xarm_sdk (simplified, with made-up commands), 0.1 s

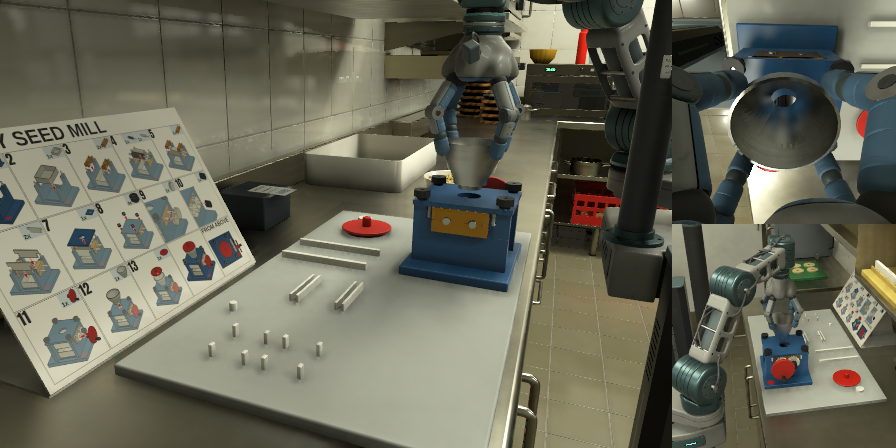R -170 418 1073, 0 0 -100, 71 71 0, 89, tips 0 -54 157, 54 0 157, 0 54 158, -54 0 158. Base. Camera -1016 297 1199, 88 37 -30, 39 -92 1
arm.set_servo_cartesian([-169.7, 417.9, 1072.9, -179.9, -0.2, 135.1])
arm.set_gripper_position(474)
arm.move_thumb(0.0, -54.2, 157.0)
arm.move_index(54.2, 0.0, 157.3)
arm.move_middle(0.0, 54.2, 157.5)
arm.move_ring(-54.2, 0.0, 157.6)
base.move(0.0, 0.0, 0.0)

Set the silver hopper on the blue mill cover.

arm.set_servo_cartesian([-148.9, 422.3, 1065.5, -179.9, 0.1, 135.1])
arm.set_gripper_position(394)
arm.move_thumb(0.0, -39.5, 154.8)
arm.move_index(29.6, 0.0, 152.4)
arm.move_middle(0.0, 28.7, 152.6)
arm.move_ring(-29.4, 0.0, 152.8)
base.move(-0.1, 0.0, 0.0)
